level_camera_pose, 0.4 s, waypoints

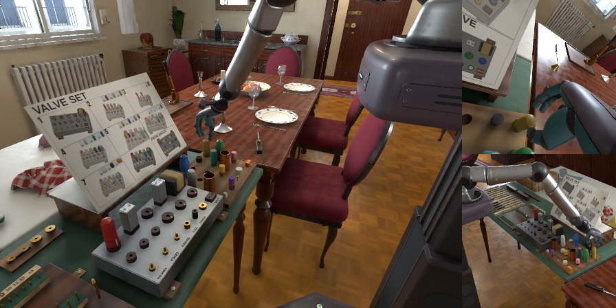R -93 444 947, 0 100 0, -73 0 69, 34, tips 15 22 124, 24 72 126, 6 71 125, -10 41 66, -21 39 59. Base. Camera 558, 1 49 87, 100 -2 0
R477611487500600500427500569034t500500500i500500500m500500500r500500500l500500500 B500500500

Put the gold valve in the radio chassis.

R477619487500600500427500569034m500501499l500500499
